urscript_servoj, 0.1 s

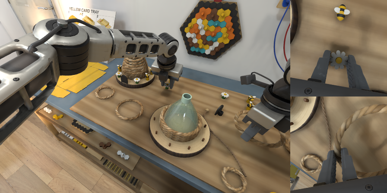R joints 116 57 -120 120 98 -77 18, 378 -233 90, 0 0 -100, 65 -76 0, 11. L joints 96 2 -112 52 99 -61 31, 617 3 57, 29 -10 -95, -32 -95 0, 30. Torso joints 341. Base. Head 10 42. Camera 122 14 421, 73 13 -67, 18 -98 0
servoj([2.0168, 0.9939, -2.0870, 2.0927, 1.7156, -1.3357, 0.3064]) # right
rq_move(229) # right
servoj([1.6684, 0.0362, -1.9617, 0.8992, 1.7346, -1.0568, 0.5341]) # left
rq_move(185) # left
set_torso([0.341])
set_base([0.000, 0.000, 0.0000])
set_head([0.1792, 0.7339])

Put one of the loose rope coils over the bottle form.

servoj([2.0928, 0.8570, -1.9976, 2.0636, 1.8627, -1.4003, 0.3952]) # right
rq_move(240) # right
servoj([1.7178, 0.1201, -1.9634, 1.0137, 1.7358, -1.0644, 0.5559]) # left
rq_move(202) # left
set_base([0.000, 0.000, -0.0002])
